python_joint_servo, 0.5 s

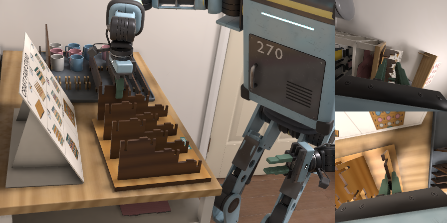R joints 96 62 -85 106 82 -85 73, 461 -339 119, -1 0 -100, -48 -88 0, 6. L joints 54 51 -116 123 -83 -77 25, 308 139 51, 90 -43 1, -1 1 100, 24. Torso joints 461. Base. Camera 1312 583 724, -68 -57 -46, -68 72 12
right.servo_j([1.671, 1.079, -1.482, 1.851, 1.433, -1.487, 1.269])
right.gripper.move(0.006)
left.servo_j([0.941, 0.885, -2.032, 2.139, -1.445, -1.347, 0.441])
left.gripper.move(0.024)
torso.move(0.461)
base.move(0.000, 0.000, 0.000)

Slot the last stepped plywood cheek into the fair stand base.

right.servo_j([1.646, 1.072, -1.489, 1.839, 1.414, -1.462, 1.266])
right.gripper.move(0.000)
